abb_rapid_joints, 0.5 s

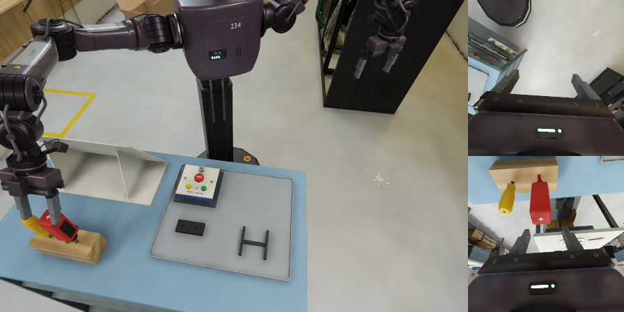R joints 131 68 -127 69 -69 1 116, 586 -592 257, 44 -22 -87, 44 90 0, 66. L joints 7 134 -8 109 -75 41 109, 365 463 293, 0 0 -100, 0 100 0, 110. Torso joints 775. Base. Camera 992 -242 822, -60 19 -78, 30 95 -1
T_ROB_R: MoveAbsJ [130.7,67.8,-127.1,69.3,-69.1,0.7,115.7], vmax, fine, tool0;
T_ROB_R: g_MoveTo 65.6;
T_ROB_L: MoveAbsJ [7.0,134.0,-7.9,108.6,-74.6,41.4,108.5], vmax, fine, tool0;
T_ROB_L: g_MoveTo 110.0;
Set_torso [774.6];
Set_base [0.0,0.0,0.0];

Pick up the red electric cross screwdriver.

T_ROB_R: MoveAbsJ [128.2,69.3,-124.1,69.0,-69.2,-1.5,115.6], vmax, fine, tool0;
T_ROB_L: MoveAbsJ [6.9,134.0,-7.8,108.6,-74.6,41.4,108.6], vmax, fine, tool0;
Set_base [0.2,-0.1,0.0];
